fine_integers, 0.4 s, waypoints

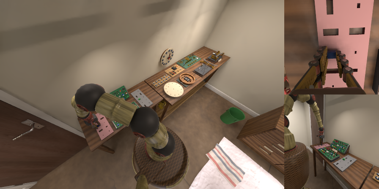R 539 285 38, 0 0 -100, -1 -100 0, 20. Base. Camera 35 149 958, 45 -38 -81, -64 -77 1
53903,28539,3785,31408,-203,34,1977,0,0,0

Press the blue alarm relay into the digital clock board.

53881,28482,4186,31409,-203,37,1002,2,-15,0
